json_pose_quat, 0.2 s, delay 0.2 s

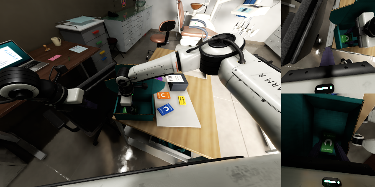R 454 18 829, 3 -1 -100, -99 15 -3, 53. L 421 188 940, 31 -25 -92, -17 -96 21, 0. Base. Head -7 50. Camera 147 -9 1331, 64 -8 -76, -12 -99 0
{"right": {"position": [0.454, 0.018, 0.829], "rotation": [0.009, -0.650, 0.760, -0.015], "gripper": 0.053}, "left": {"position": [0.421, 0.188, 0.940], "rotation": [0.117, 0.977, -0.068, 0.167], "gripper": 0.000}, "base": [0.000, 0.000, 0.000], "head": [-0.121, 0.869]}

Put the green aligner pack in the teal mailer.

{"right": {"position": [0.455, 0.017, 0.819], "rotation": [0.013, -0.651, 0.759, -0.015], "gripper": 0.048}, "left": {"position": [0.421, 0.188, 0.939], "rotation": [0.117, 0.977, -0.068, 0.166]}}
